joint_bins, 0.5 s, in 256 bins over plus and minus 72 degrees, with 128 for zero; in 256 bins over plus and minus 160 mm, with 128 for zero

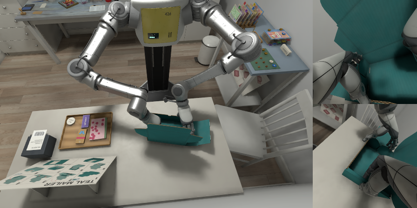R joints 62 46 -72 103 76 -60 -9, 614 -103 49, -5 -23 -97, 23 94 -24, 5, tips 16 35 133, 17 65 134, 7 48 69, -11 46 62. L joints 90 37 -118 112 33 -71 132, 644 81 62, 10 3 -99, -97 -22 -11, 104, tips 7 25 126, 25 -133 122, 6 -128 126, -11 -122 126. Torso joints 729. Base. Camera 963 -89 873, -51 3 -86, 8 100 -1

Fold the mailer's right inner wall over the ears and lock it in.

118 135 136 131 134 144 116 0 128 130 127 127 128 129 128 128 128 128 129 127 128 128 128 128 128 128 128 255 128 129 127 128 127 128 128 128 128 128 128 128 128 128 128 128
